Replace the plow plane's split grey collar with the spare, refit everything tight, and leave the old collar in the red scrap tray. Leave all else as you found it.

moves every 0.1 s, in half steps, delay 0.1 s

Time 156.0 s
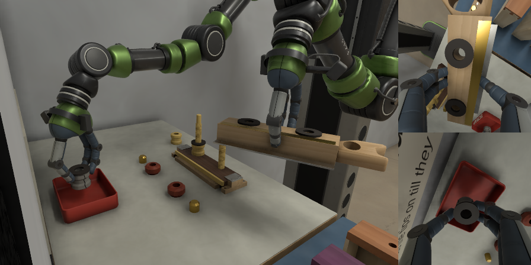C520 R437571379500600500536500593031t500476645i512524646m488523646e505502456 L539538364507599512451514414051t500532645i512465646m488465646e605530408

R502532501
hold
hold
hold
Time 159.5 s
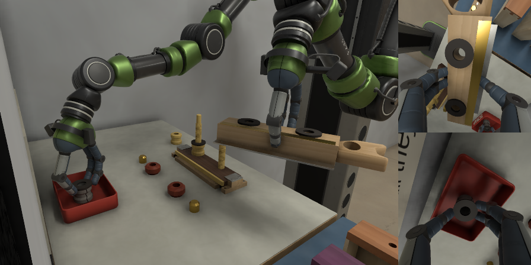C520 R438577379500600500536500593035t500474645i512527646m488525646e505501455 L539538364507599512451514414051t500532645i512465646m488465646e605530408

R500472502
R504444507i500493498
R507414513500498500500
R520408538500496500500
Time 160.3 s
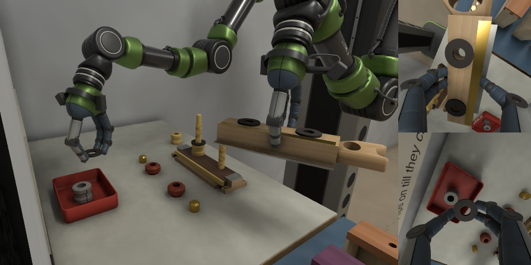C520 R443561391499600499532501595034t500475645i512527646m488524646e512512464 L539538364507599512451514414051t500532645i512465646m488465646e605530408

R570494639501486498500
R570496639501486498500i500490498
R570496637501486498500m500494498
R570496637500486500500
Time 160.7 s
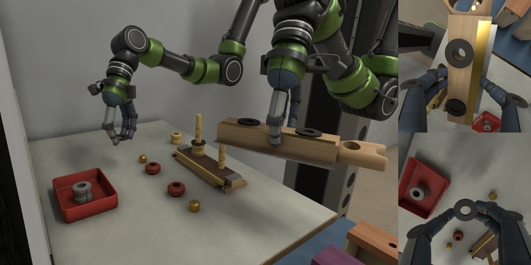C520 R455560415500600500524500597033t500475645i512527646m488524647e526526483 L539538364507599512451514414051t500532645i512465646m488465646e605530408

R570498639500486500500
R570498639502486500500
R570498639502486500500
R570496637501486498500
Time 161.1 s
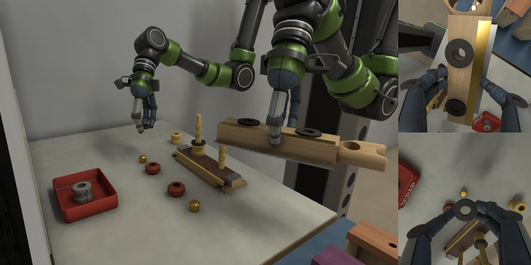C520 R464559434499600499518501598033t500475645i512527646m488524646e537530493 L539538364507599512451514414051t500532645i512465646m488465646e605530408

R570496637501486498500
R569496635501486498500
R569498635502486500500
R561502619500488500500
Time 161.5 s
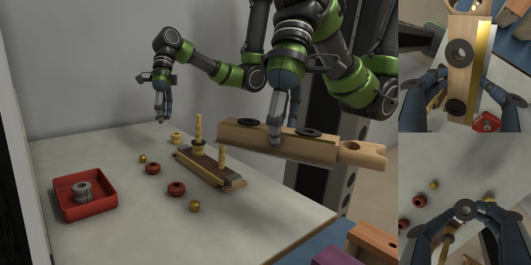C520 R476558459500600500510500600033t500475645i512527646m488524646e554533505 L539538364507599512451514414051t500532645i512465646m488465646e605530408

R545510588
R528516555
R516516531502496500500t500508498i500491498m500495499
R508510516t500506498i500493498m500497499
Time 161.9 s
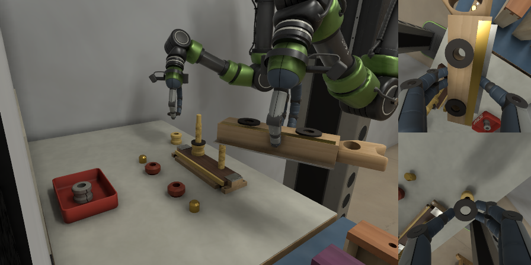C520 R482560470500600499506501600033t500475645i512527646m488524646e562533507 L539538364507599512451514414051t500532645i512465646m488465646e605530408

R507506511
hold
hold
hold
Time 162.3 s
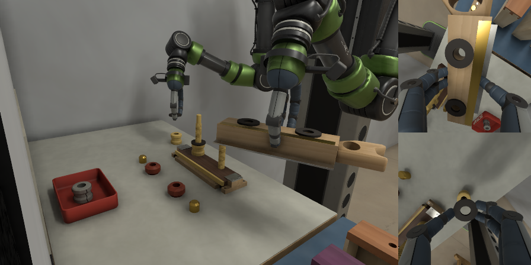C520 R483561471500600500505500600034t500475645i512527646m488525646e564532507 L539538364507599512451514414051t500532645i512465646m488465646e605530408

R500500502
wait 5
R502500500
hold
hold
hold
R504516499
R505534497
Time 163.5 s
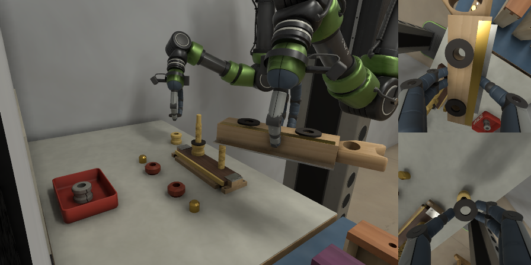C520 R482562471500600500505500600034t500475645i512527646m488525646e564532507 L539538364507599512451514414051t500532645i512465646m488465646e605530408

R507560496
R507574494
R507572496
R506558499
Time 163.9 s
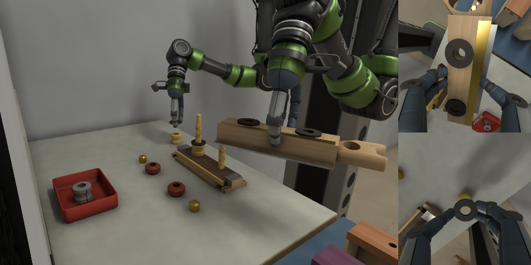C520 R483571470500600500505500600034t500475645i512527646m488525646e567532508 L539538364507599512451514414051t500532645i512465646m488465646e605530408

R504536499 Lt500461484i500535487
hold
hold
hold
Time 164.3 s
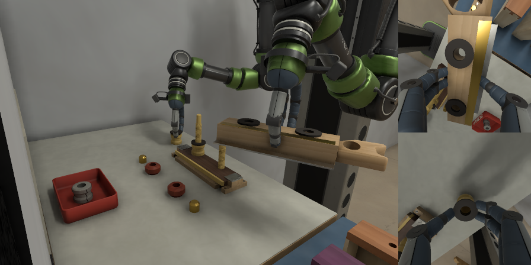C520 R483577470500600500505500600034t500475645i512527646m488525646e568532508 L539538364507599512451514414051t500533645i512465646m488465646e605530408

hold
R502502501t500505499i500494499m500498500
R502504501t500502500i500498500m500499500
Rt500499500i500501500m500501500
Rt500498500i500502500m500502500
